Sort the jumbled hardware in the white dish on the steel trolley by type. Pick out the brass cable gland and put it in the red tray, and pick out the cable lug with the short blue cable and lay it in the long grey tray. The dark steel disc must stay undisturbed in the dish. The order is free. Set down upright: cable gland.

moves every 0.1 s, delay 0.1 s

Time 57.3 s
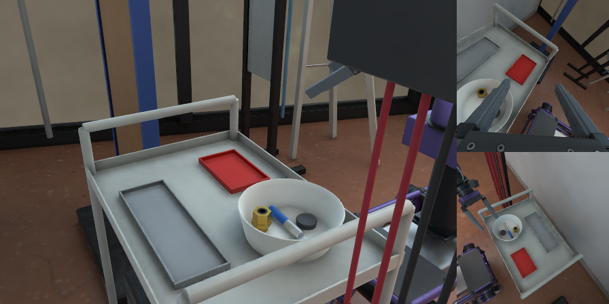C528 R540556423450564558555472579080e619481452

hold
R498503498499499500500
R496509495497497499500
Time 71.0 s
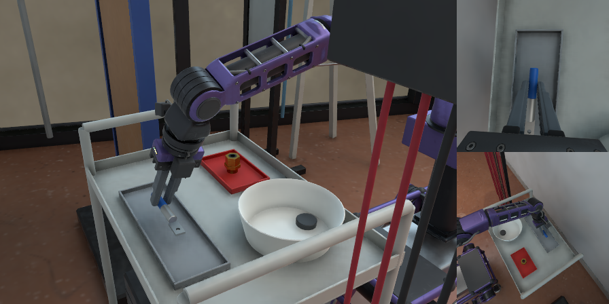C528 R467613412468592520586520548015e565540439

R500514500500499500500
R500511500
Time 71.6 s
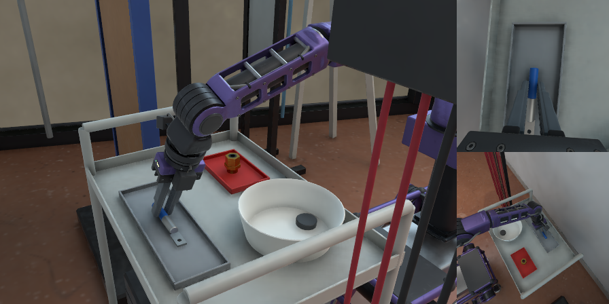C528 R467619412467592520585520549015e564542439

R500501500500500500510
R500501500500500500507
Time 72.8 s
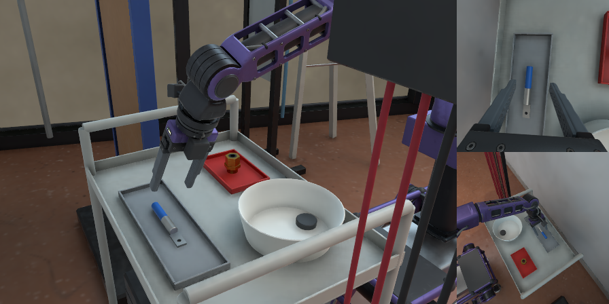C528 R474602413467592519585520549064e570524441

R506487504
hold
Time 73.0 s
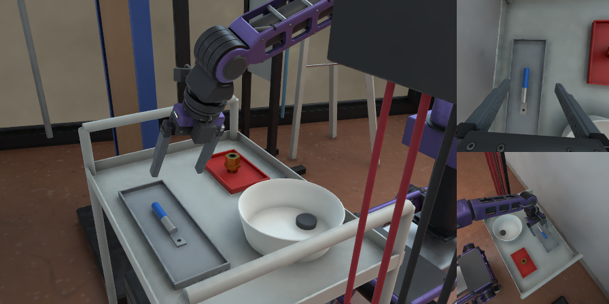C528 R476597415466592520585520549080e573519443

R500499501
hold
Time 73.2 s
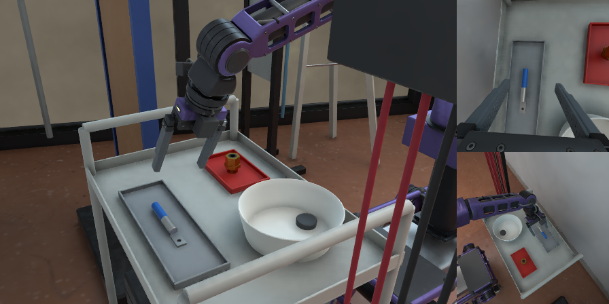C528 R477595416467592520585520549080e573517443

hold
hold
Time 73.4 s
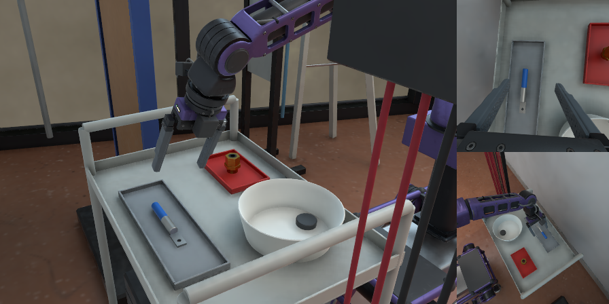C528 R476595416467592520585520549080e573517443

hold
hold
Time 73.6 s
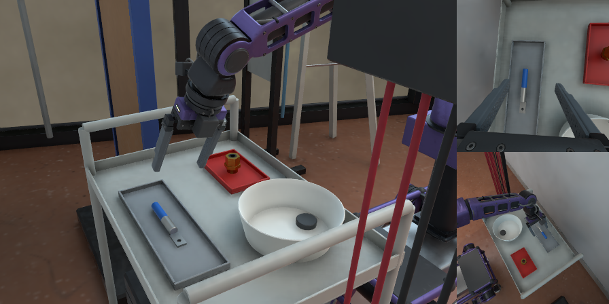C528 R476595416467592520585520549080e573517443

hold
hold
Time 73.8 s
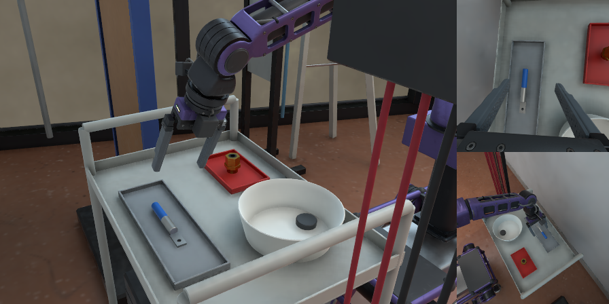C528 R476595416467592520585520549080e573517443

hold
hold
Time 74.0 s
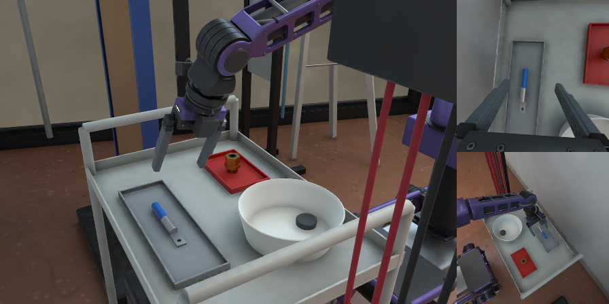C528 R476595416467592520585520549080e573517443

done
